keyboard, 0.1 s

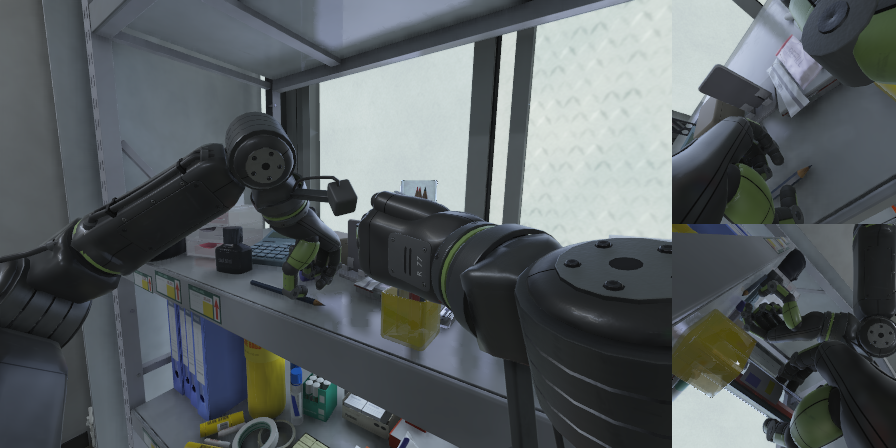R 87 56 320, 39 -9 92, -92 0 39, 32, tips 16 23 124, 24 69 125, 6 70 125, -10 43 56, -22 42 51. L -39 161 418, -17 98 12, -59 -1 -80, 13, tips 18 -27 106, 18 -67 108, 6 -43 74, -10 -40 66, -21 -39 59. Camera 1494, 0 14 99, 100 0 0

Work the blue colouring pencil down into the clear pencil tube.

R> x15 L> f1
